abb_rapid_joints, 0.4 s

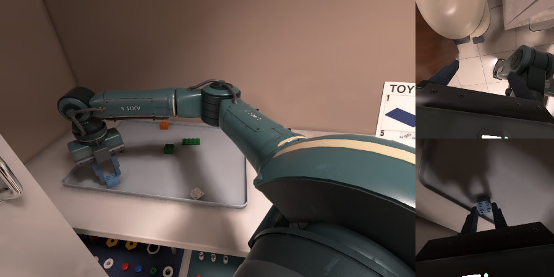R joints 85 34 -85 81 -94 93 58, 534 -179 819, -1 -1 -100, -19 -98 1, 31. L joints -46 14 -2 125 1 -80 -161, 133 283 528, 0 13 -99, 13 -98 -13, 110. Torso joints 264. Base. Head -50 36. Camera 86 -67 1208, 52 -62 -58, -77 -64 0
T_ROB_R: MoveAbsJ [85.2,33.9,-84.7,81.5,-94.2,92.6,58.2], vmax, fine, tool0;
T_ROB_R: g_MoveTo 30.5;
T_ROB_L: MoveAbsJ [-45.8,14.1,-2.3,125.0,0.8,-79.9,-160.9], vmax, fine, tool0;
T_ROB_L: g_MoveTo 110.0;
Set_torso [264.1];
Set_base [0.0,0.0,0.0];
Set_head [-49.9,35.7];

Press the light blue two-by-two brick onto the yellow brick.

T_ROB_R: MoveAbsJ [84.8,33.9,-84.8,81.5,-94.5,92.2,58.2], vmax, fine, tool0;
Set_head [-49.9,35.8];
